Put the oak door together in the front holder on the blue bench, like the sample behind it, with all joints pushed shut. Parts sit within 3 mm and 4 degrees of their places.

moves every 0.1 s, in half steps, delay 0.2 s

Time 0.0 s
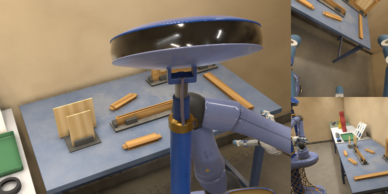C533 R585703491480551583595490529142t500418647i571541647m429541647e522641442

hold
R500494500
R500480500e500482500
R500464500e500464500
R500454500e500456500
R500450500e497460500
R500454500e497460500
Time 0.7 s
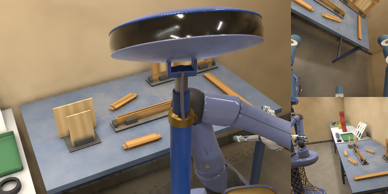C533 R585698491480552583595490529142t500418647i571541647m429541647e521637442

R500460500e502458499
R500472500e506456501
R500486500e507472502
hold
hold
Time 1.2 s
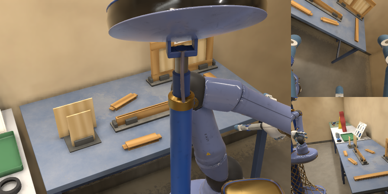C533 R585687491480551583595490529142t500418647i571541647m429541647e522625442

hold
hold
R492518529491486492500t500503500i498499500m502499500
R483536559481472482500t500508500i493496500m507496500
R478548581477462477500t500512500i490494500m510494500
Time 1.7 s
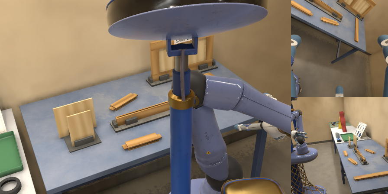C533 R585688492480552583595489530142t500418647i571541647m429541647e522625442

R474556589477458475500t500510500i491495500m509495500
R469560596481454472500t500508500i491495500m509495500
R465560601483452472500t500506500i491495500m509495500
R461562605485452474500t500505500i491495500m509495500
R456562609487452474500t500506500i491495500m509495500
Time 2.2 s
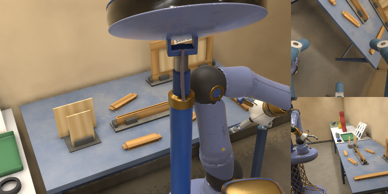C533 R577703515466573559572480567116t500433647i557533647m443533647e531622443

R453562608493452475500t500507500i491495500m509495500
R449560609497452477500t500507500i491494500m509494500
R446558609500454477500t500508500i496498500m504498500
R443556606503454475500t500508500i496498500m504498500
R441558605505454473500t500508500e558534597
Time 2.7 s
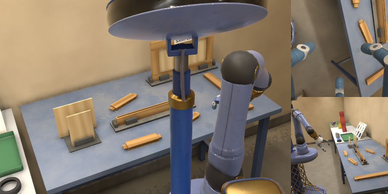C533 R562722546463587533525475594087t500445647i543525647m457525647e559622463

R440558608507454474500t500502500i491494499m509495499
R442556607509454473500t500501500i499499500m501499500
R441558605511454469500t500504499i496498499m504498499
R439558604512456467500t500502500i503502500m497502500
R442558601512456467500
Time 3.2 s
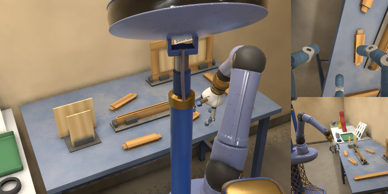C533 R548737571473593523480471594076t500451647i538522647m462522647e568631486

R446554593511458466500
R452548581512462467500
R461544564512470473500
R473540547508478478500
R487524526506488488500
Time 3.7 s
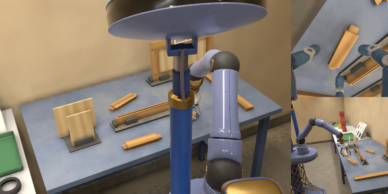C533 R533753597493597525436476573078t500453647i540523647m459524647e554650513

hold
R500500500502500499500
hold
R501502504499500498500
R505514522488500497500
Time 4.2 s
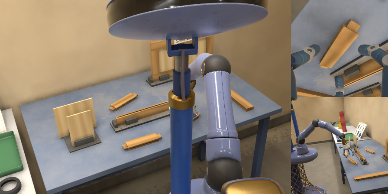C533 R532756600497596527431478569078t500453647i540523647m459524647e550652516

R505530542475502497500
R504544550470502498500
R502550542472502497500
R503548526479500496500
R501542514488500497500t500503500i498499500m502498500
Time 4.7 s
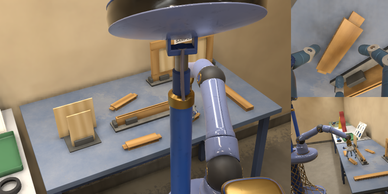C533 R533763608499600509431493572078t500453647i540523647m459524647e549668526

R502534506i496498500m504498500
R500528503500500500500t500508499i490494499m509494499
Rt500502500i498499500m502499500
R501504502i502501500m499501500
Rt500498500
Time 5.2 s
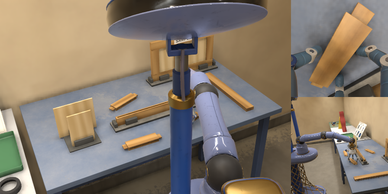C533 R533773611500600500431500573065t500458647i535520646m465520646e545690533

R500500500t500503500i497498500m503498500
Rt500510500i491495500m508495500
Rt500503500i497498500m502498500
Rt500507498i493496498m508495498
Rt500511496i488492496m512492496
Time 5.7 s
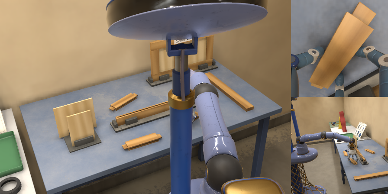C533 R533773611500600500431500573060t500461647i532519647m467519647e545690533

Rt500514496i485490495m515490495
R500498500
Rt500516496i492490497m509490497
R500496500i496490498m504490498
R500492500i498490498
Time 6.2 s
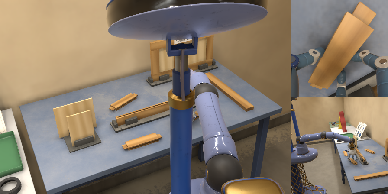C533 R533773611500600500431500573046t500462646i521517644m478517644e545690533

R500484500i493491497m507491497
R500474500
R502464499
R500458497
R500456500
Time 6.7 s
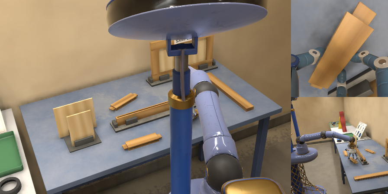C533 R533769611500600501431500573045t500462646i520518644m479518644e545688532

R500470500
Rt500515496i496490497m505490497
hold
hold
R496492501511522501500
R491484502524542501500i495491497m505491497
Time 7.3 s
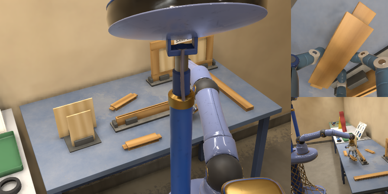C533 R533762611500600500431500573044t500462646i520517644m480517644e545684531

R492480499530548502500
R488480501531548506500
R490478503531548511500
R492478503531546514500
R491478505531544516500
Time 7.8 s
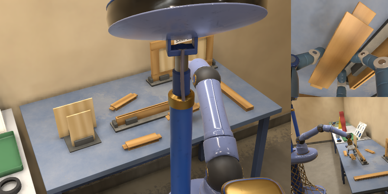C533 R531759612501598520460482590044t500462646i520517644m480517644e545667525

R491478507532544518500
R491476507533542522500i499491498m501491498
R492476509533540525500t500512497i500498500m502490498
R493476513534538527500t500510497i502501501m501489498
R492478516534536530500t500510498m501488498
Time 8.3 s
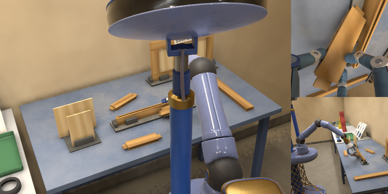C533 R528752615500586550510450586038t500465646i516509641m481520644e537652515

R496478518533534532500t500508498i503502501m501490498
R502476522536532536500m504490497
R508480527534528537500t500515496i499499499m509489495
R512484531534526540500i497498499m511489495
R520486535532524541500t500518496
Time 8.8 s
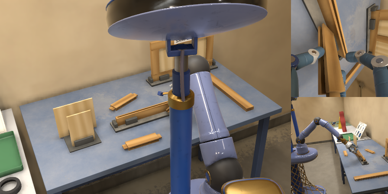C533 R526746619496569572548438562046t500460647i519511643m475519645e533650512

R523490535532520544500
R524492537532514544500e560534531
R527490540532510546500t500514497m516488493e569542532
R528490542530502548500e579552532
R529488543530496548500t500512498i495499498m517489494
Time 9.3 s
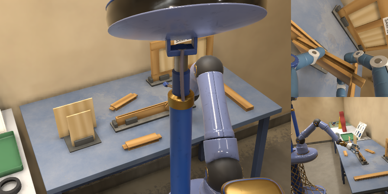C533 R530741628488544589582454534045t500462646i516509642m471521647e546654517

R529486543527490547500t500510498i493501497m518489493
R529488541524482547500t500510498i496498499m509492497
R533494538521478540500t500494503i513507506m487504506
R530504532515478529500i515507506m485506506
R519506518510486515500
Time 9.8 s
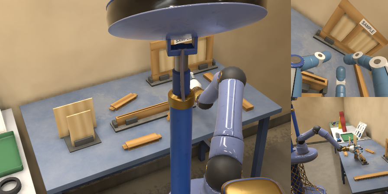C533 R536736640471512595595489531021t500476643i513509640m487510640e569671524

hold
hold
hold
R502508470486508488500t500497500i502502500m498501500
R502514438469516476500t500492499i507504500m493504500
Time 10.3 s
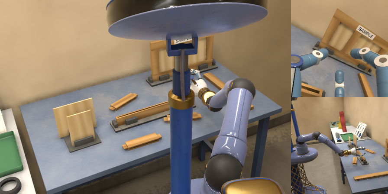C533 R540736644461501592592500539047t500468647i527516646m473516646e576682526

R502514419461518467500t500487500i512507500m488507500
R506518417459516464500t500488500i511506500m489506500e437388456
R509518414457512462500e427398453
R509516411458508459500
R512516409457502458500
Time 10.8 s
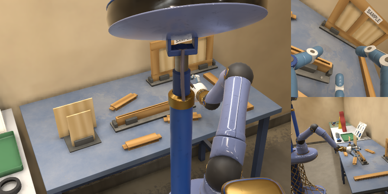C533 R542741628475531592595488530071t500456647i537522647m463522646e569660518

R512518409457498458500
R513518410459492461500
R511520410457484462500
R510522413459478464500
R510522416460472465500
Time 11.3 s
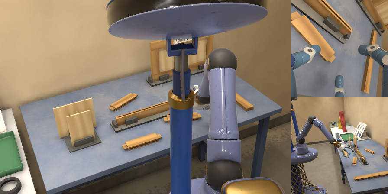C533 R545747601494570571583464542077t500453647i540523646m460523646e550640504

R508522420462468468500
R508522423463462473500
R507522431467458478500
R507522438470456481500
R505524445473458485500
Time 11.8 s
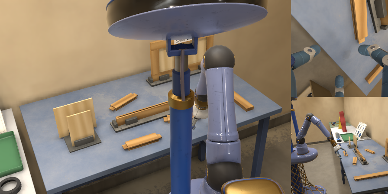C533 R548753580501589546558462572077t500453647i540523646m460523646e550636498

R504526453480462490500
R503518475488476494500
hold
hold
hold
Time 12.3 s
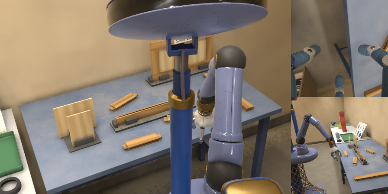C533 R549759566500596528525473593077t500453647i540523646m460523646e557636498

hold
B504497504
B510493510
B517488516
B524483522
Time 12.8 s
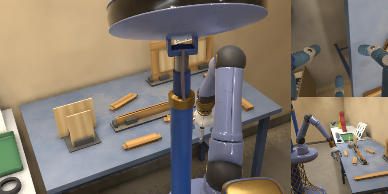C533 R549759567500596527524473593077t500453647i540523646m460523646e558636499

B530479529
B535476534
B539474537
B542471540
B544470541
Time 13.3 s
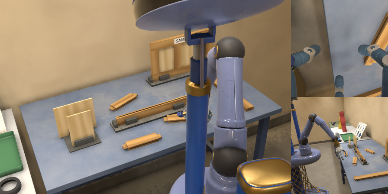C533 R543759586497596527513474596077t500453647i540523646m460523646e560636519

B544470541
B542472539
B539473537
B534476533
B530479529
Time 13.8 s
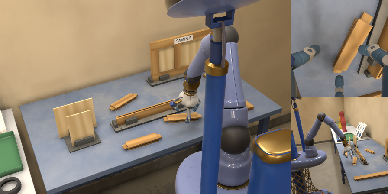C533 R533760608493596526498474596077t500453647i540523646m460523646e560636545

B524484522
B518488516
B510493509
hold
R500498497
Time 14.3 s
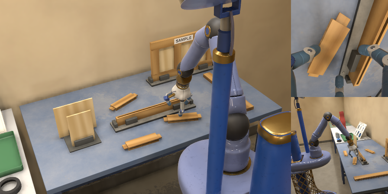C533 R527760619491596525491474596077t500453647i540523646m460523646e558636558

hold
hold
R517512502488500494500
R532524505475500491500
R533534507470500491500
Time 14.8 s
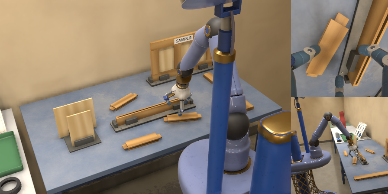C533 R527760618491597524490475596077t500453647i540523646m460523646e558636558

R529538505470500491500
R520536502479500493500
R511532501489500496500t500503500i498499500m502499500
R506528501t500504500i495497500m505498500
R503522500499500498500t500502500i498499500m502499500
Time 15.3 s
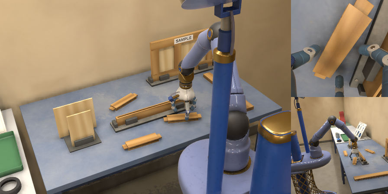C533 R535770619499600500489499599077t500454647i540523646m460523646e563647571

R502512499t500504499i495497499m505497499
Rt500500499i501500500m499500500
R500500500t500499500
Rt500502501i498499501m502499501
Rt500509500i492496500m508496500
Rt500501500i498499500m502499500
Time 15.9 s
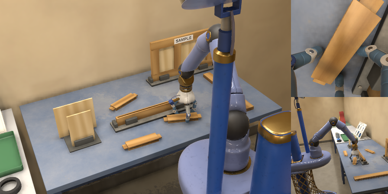C533 R536773619500600500489500599070t500456646i538521646m463521646e562649572

Rt500506499i492496498m508496498
Rt500510497i488492496m512492496
Rt500514497i484490495m516490495
Rt500514496i488491496m511491496
R500498500t500517496i491490497m508490497
